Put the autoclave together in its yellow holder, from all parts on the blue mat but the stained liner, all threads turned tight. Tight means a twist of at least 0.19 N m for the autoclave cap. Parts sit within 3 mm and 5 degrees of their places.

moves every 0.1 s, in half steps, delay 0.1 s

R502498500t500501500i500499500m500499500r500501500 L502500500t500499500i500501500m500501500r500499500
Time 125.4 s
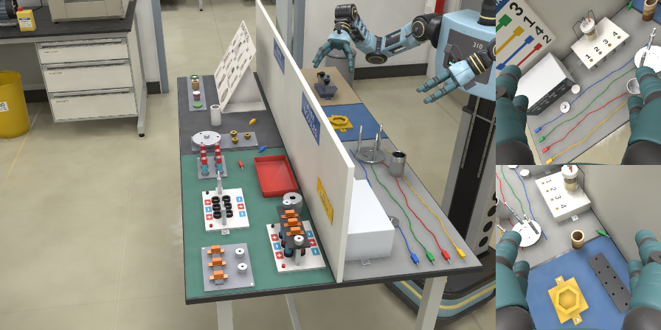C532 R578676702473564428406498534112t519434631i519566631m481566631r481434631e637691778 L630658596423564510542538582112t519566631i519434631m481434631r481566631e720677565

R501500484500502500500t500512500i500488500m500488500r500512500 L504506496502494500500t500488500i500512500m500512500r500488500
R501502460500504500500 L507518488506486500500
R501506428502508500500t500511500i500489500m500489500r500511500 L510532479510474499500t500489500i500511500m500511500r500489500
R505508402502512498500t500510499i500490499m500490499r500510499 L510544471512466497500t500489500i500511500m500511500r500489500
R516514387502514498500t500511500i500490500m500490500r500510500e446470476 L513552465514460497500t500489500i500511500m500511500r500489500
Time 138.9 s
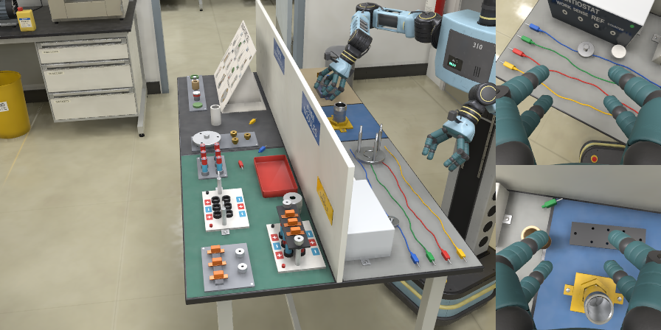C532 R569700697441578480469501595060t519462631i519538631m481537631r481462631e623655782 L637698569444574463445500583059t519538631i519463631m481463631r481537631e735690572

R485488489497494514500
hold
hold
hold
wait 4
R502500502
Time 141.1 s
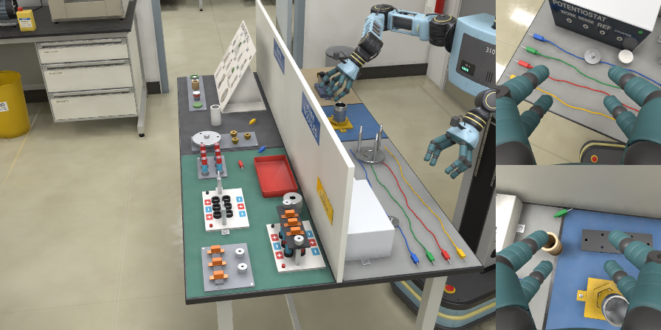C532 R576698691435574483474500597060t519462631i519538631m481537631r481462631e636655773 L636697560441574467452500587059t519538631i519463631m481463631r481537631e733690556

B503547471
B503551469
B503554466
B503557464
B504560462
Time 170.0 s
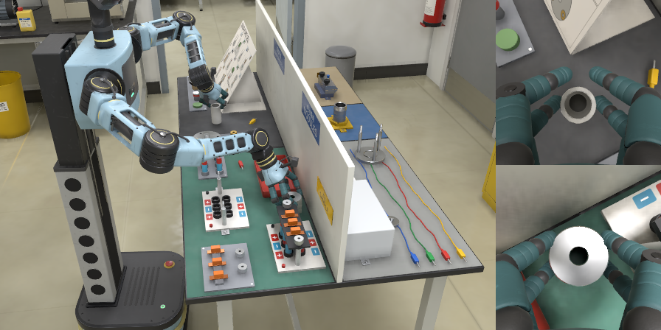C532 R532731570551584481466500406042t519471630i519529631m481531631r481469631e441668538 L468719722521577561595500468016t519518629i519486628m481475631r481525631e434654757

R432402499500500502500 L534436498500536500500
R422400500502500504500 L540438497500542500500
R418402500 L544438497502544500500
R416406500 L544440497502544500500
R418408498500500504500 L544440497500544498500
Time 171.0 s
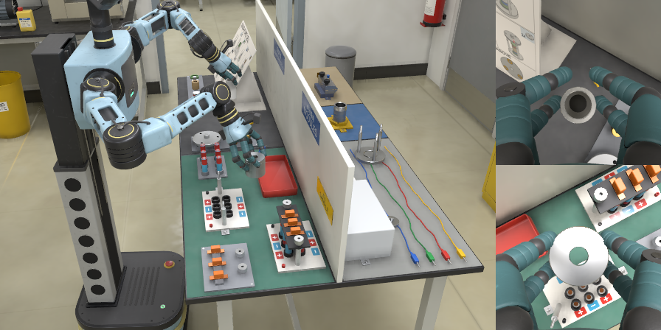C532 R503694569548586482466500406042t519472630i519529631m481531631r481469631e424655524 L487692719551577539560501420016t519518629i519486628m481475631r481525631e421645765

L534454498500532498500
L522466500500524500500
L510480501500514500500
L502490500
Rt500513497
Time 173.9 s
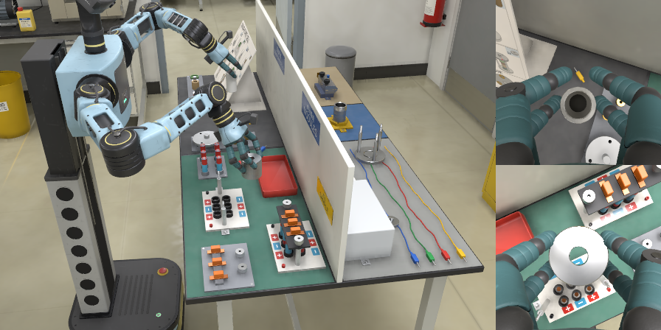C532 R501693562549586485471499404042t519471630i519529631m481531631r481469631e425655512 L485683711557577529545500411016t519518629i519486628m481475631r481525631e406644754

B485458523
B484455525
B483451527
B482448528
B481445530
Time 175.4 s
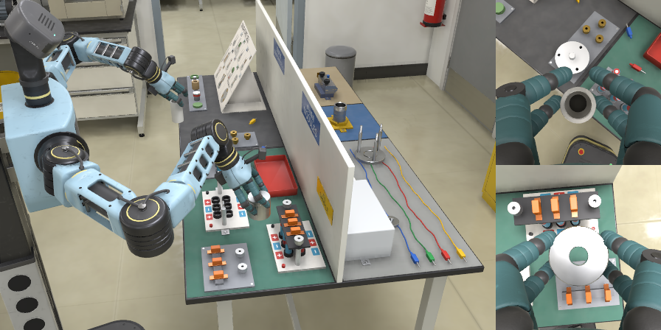C532 R506693515551586503506499400042t519471630i519529631m481531631r481469631e453655442 L439683649544576547573500432016t519518629i519486628m481475631r481525631e350644662

B476429539
B477430539
B477430539
B477431538
B477432537
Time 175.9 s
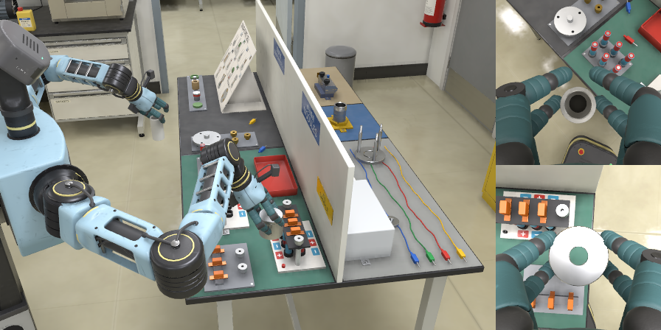C532 R514693495550586511522500403042t519471630i519529631m481531631r481469631e475655411 L426683616535576554583501445016t519518629i519486628m481475631r481525631e335644610

B478434536
B478436535
B479437535
B480439534
B481442532
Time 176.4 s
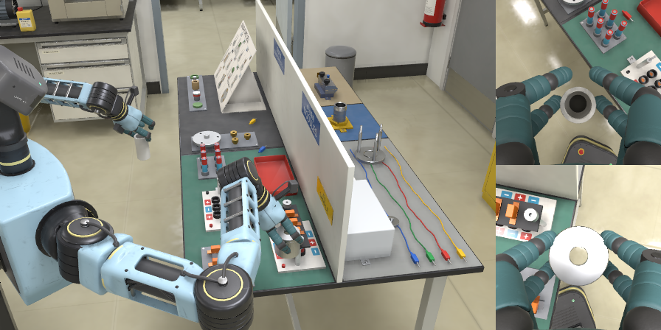C532 R522693480548586517534500406042t519471630i519529631m481531631r481469631e492655395 L420683590528576558589501455016t519518629i519486628m481475631r481525631e330644577

B481445530
B482448528
B483451527
B484455525
B485458523
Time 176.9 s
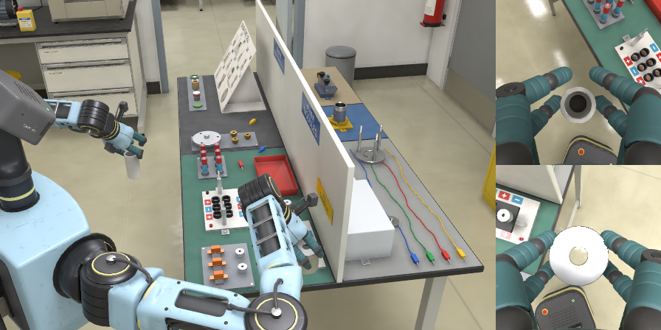C532 R532693468546586523545500411042t519471630i519529631m481531631r481469631e511655380 L418683565522576561594501466016t519518629i519486628m481475631r481525631e330644542

R496496500 B487462521
B488466519
B489470517
B491474515
B492478512
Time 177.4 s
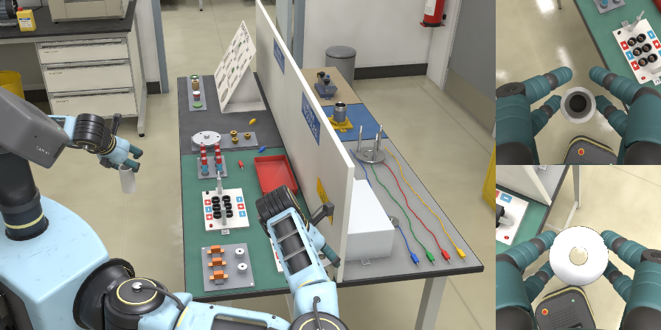C532 R539693460544586526552500414042t519471630i519529631m481531631r481469631e524655370 L417683548517576562596501473016t519518629i519486628m481475631r481525631e331644518

B493482510
B495487507
B497492505
hold
hold
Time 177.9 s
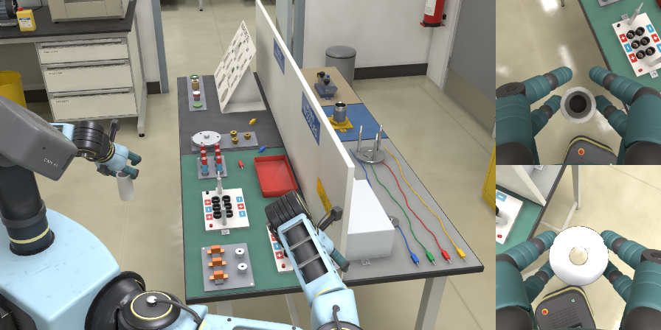C532 R542693457543586528555500416042t519471630i519529631m481531631r481469631e531655367 L418683540515576563597501477016t519518629i519486628m481475631r481525631e333644508

hold
hold
hold
hold
hold
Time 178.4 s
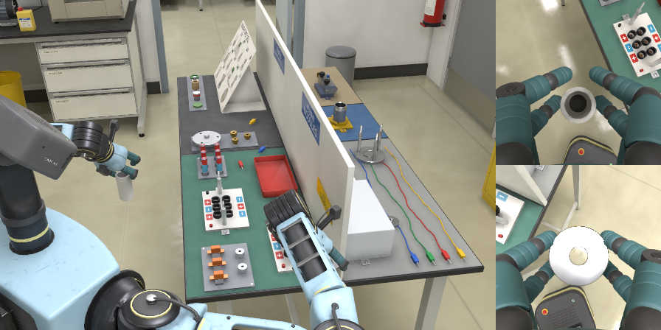C532 R541693457543586528555500416042t519471630i519529631m481531631r481469631e531655367 L417683541515576563597501477016t519518629i519486628m481475631r481525631e332644508

hold
hold
hold
hold
hold
hold
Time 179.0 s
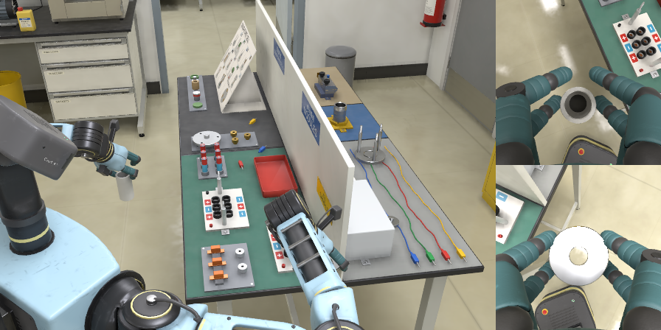C532 R542693457543586528555500416042t519471630i519529631m481531631r481469631e531655367 L417683541515576563597501477016t519518629i519486628m481475631r481525631e333644508

hold
hold
hold
Rt500512498m500473491
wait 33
Ri500477493r500527492
hold
hold
hold
hold
B500497502
B500493505
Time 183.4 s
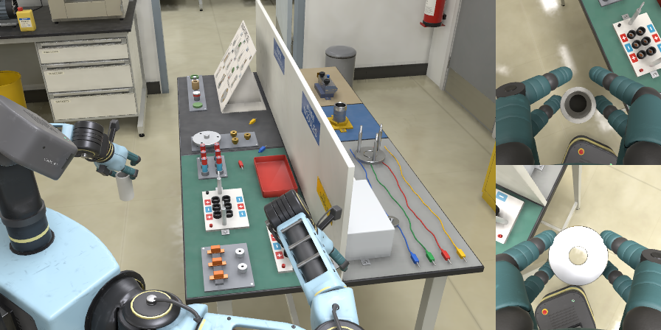C532 R542693457543586528555500416042t519471631i519529631m481531630r481469631e531655367 L417683541515576563597501477016t519518629i519486628m481475631r481525631e333644508

B500490507
B500487508
B500484510
B500482512
B500479514
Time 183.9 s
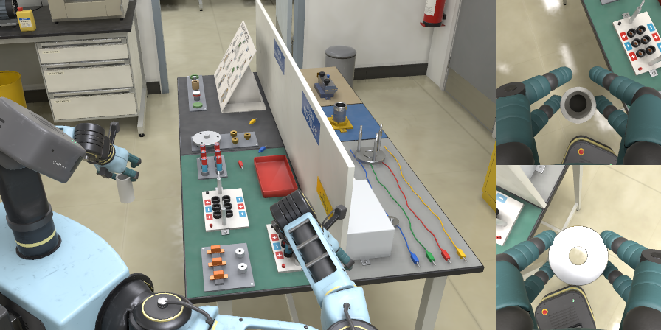C532 R545693457542586529557499418042t519471631i519529631m481531630r481469631e536655367 L418683538513576563598501479016t519518629i519486628m481475631r481525631e334644502

B500476516
B500473518
B500470520
B500467522
B501465524
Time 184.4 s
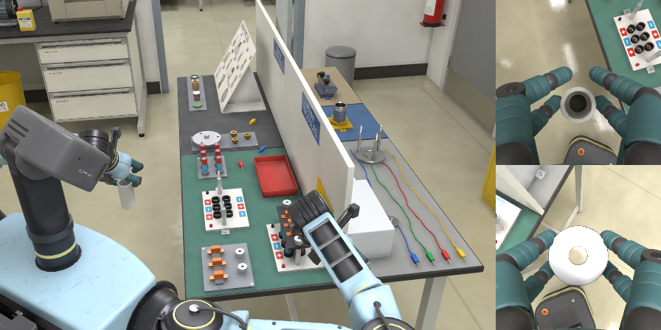C532 R553693459540586532563499422042t519471631i519529631m481531630r481469631e553655368 L421683529508576564599500486016t519518629i519486628m481475631r481525631e341644486

B501462525
B500459527
B500457529
B501455530
B501453531
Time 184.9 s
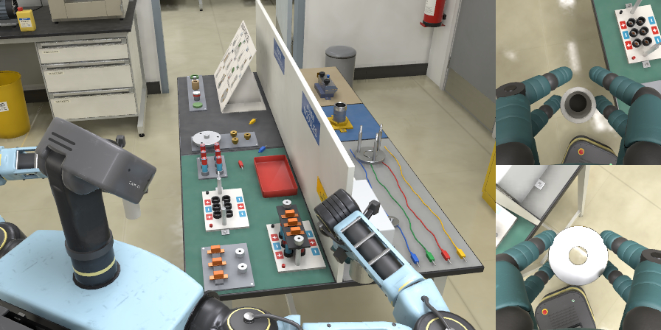C532 R563693461537586535570499428042t519471631i519529631m481531630r481469631e570655370 L425683519502577564600501496016t519518629i519486628m481475631r481525631e348644471

B501450533
B501448535
B501446536
B501444537
B501442539
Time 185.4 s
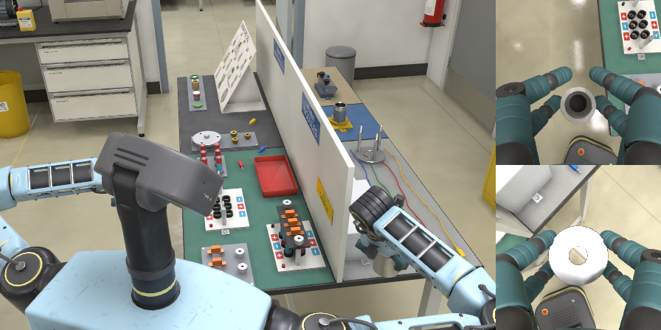C532 R577693466532586540578500438042t519471631i519529631m481531630r481469631e596655377 L433683506494576564600501508016t519518629i519486628m481475631r481525631e363644448

B502440540
B502439541
B502437542
B501436543
B502435543
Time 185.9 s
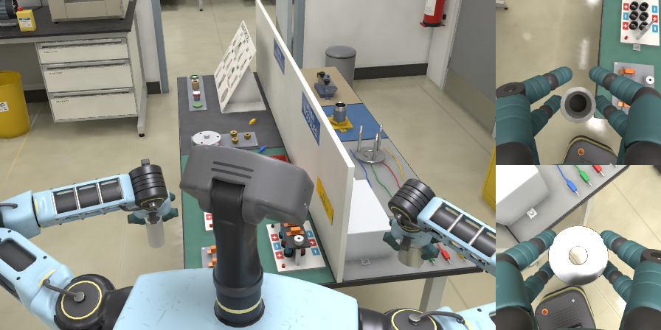C532 R593693474526586544587500450042t519471631i519529631m481531630r481469631e625655389 L444683492484576563597501524016t519518629i519486628m481475631r481525631e384644423

B502434544
B502432545
Rt499513497i501477493m501473491r501527491 B502431546
B502430546
B502430547
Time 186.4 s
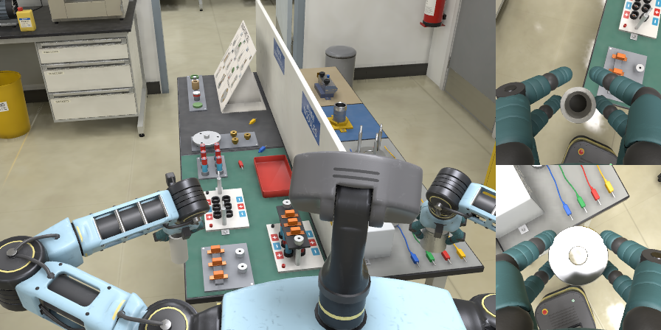C532 R609693485518586548594500466042t519471631i519529631m481531630r481469631e655655407 L460683478474576559592500540016t519518629i519486628m481475631r481525631e412644400

B502429547
B502429548
B503429548
B503429548
B502428548
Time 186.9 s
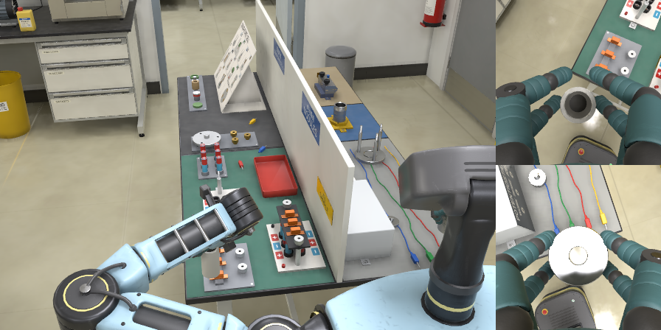C532 R624693501509586550599500483042t519471631i519529631m481531630r481469631e683655432 L478683466464576553583501556016t519518629i519486628m481475631r481525631e445644381

B502428548
B502428547
B502429547
B502430547
B502430547
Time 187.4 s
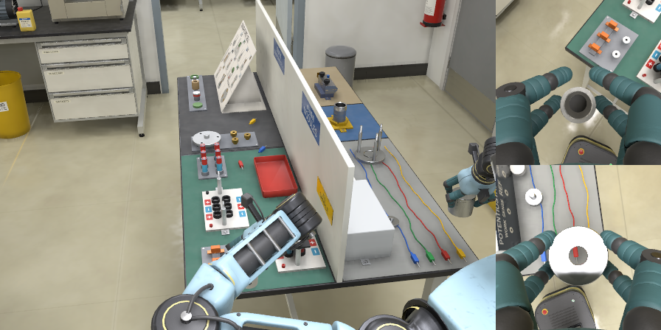C532 R636693518499586551600500502042t519471631i519529631m481531630r481469631e706655461 L499683458455576546572501570016t519518629i519486628m481475631r481525631e482644368

B502431546
B502432546
B502432545
B502433544
B502435543
